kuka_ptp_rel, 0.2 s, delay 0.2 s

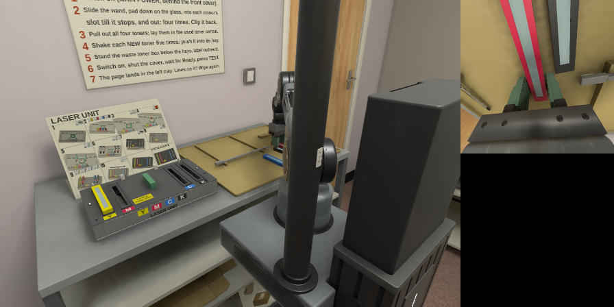R joints 39 59 61 0 61 142, 521 -379 22, 0 0 -100, 2 100 0, 33. Torso joints 496. Base. Camera -308 491 495, 75 -52 -40, -59 -81 -4

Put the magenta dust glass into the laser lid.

GRIP(17.9)
